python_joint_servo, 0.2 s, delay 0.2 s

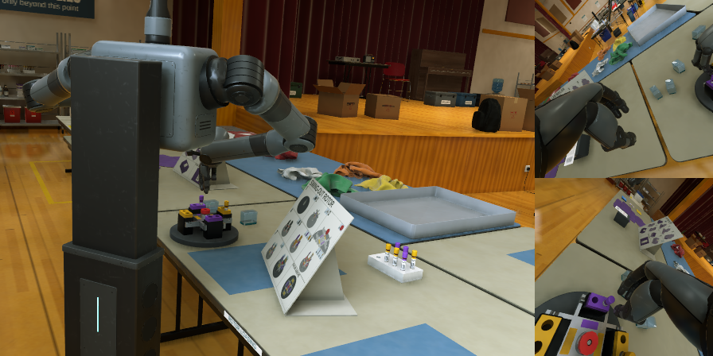R joints 55 30 -85 98 23 -53 62, 521 95 959, 2 -1 -100, 81 59 1, 19, tips 17 29 124, 25 65 125, 6 64 125, -13 40 66. L joints 17 68 -17 104 73 -59 -4, 590 362 1089, 0 0 -100, -89 46 0, 39, tips 17 -19 124, 26 -74 125, 6 -75 124, -13 -40 66. Torso joints 818. Base. Camera -1066 -732 1425, 91 34 -23, 37 -93 8
right.servo_j([0.962, 0.519, -1.477, 1.707, 0.405, -0.921, 1.089])
right.gripper.move(0.019)
right.move_thumb(0.017, 0.029, 0.124)
right.move_index(0.025, 0.065, 0.125)
right.move_middle(0.006, 0.064, 0.125)
right.move_ring(-0.013, 0.040, 0.066)
left.servo_j([0.300, 1.193, -0.291, 1.815, 1.277, -1.024, -0.067])
left.gripper.move(0.039)
left.move_thumb(0.017, -0.019, 0.124)
left.move_index(0.026, -0.074, 0.125)
left.move_middle(0.006, -0.075, 0.124)
left.move_ring(-0.013, -0.040, 0.066)
torso.move(0.818)
base.move(0.000, 0.000, 0.000)

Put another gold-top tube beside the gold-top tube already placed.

right.servo_j([0.958, 0.832, -1.438, 1.868, 0.519, -0.816, 0.997])
right.move_index(0.025, 0.066, 0.125)
left.servo_j([0.298, 1.193, -0.289, 1.815, 1.278, -1.023, -0.068])
left.move_ring(-0.013, -0.041, 0.065)
